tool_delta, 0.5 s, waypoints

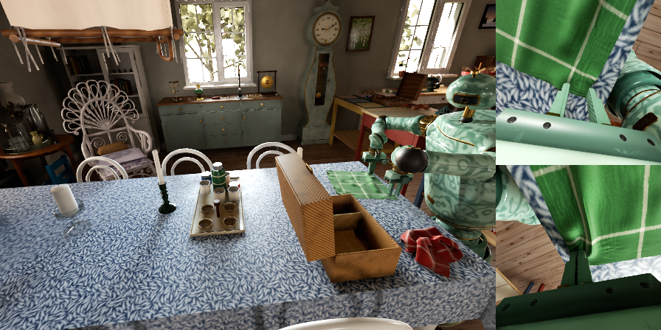R 705 669 1220, 1 100 0, -100 1 9, 2. L 697 655 971, -1 100 1, 99 1 14, 31. Base. Camera 683, -1 44 90, 100 3 0

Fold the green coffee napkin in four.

R500500501499500499501 L500498488499500509500 B500500500
